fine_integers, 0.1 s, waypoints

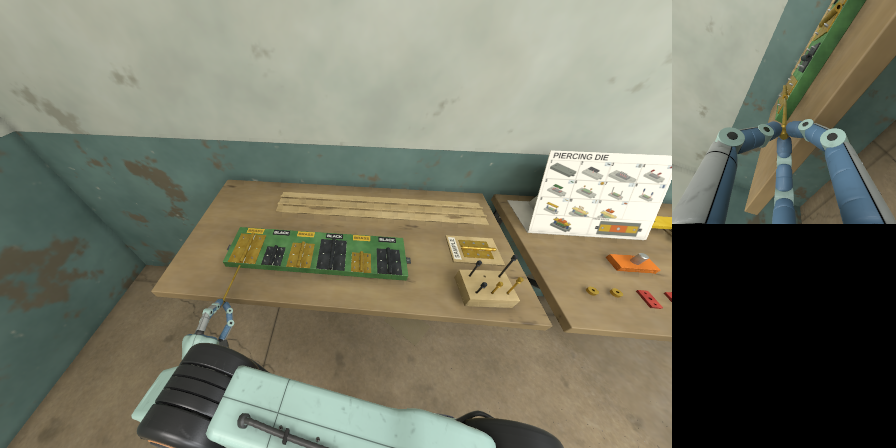R 418 452 889, 95 -30 1, 1 0 -100, 7, tips 0 -11 145, 10 6 146, -9 6 146. Base. Head -12 46. Camera 51 194 1538, 68 -14 -72, -20 -98 0
41842,45221,88869,-10366,14264,-14305,655,0,-1146,14528,987,571,14577,-930,580,14554,0,0,0,-2015,8003

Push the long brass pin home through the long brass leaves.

42626,45061,88869,-10348,14363,-14277,999,0,710,13371,-1410,-826,12788,1339,-836,12862,37,13,-2,-2002,7990
